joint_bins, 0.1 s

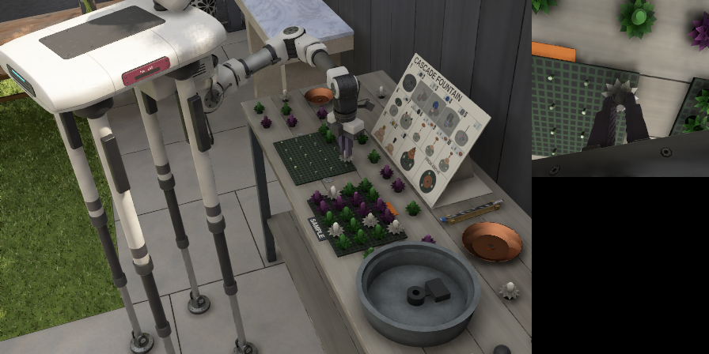R joints -1 97 87 113 82 90 67, 490 -375 885, -1 0 -100, 0 -100 0, 12. Torso joints 575. Base. Camera -568 -1480 1959, 45 66 -60, 78 -62 -10

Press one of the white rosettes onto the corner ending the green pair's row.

129 127 129 128 129 127 128 1 128 128 128 128
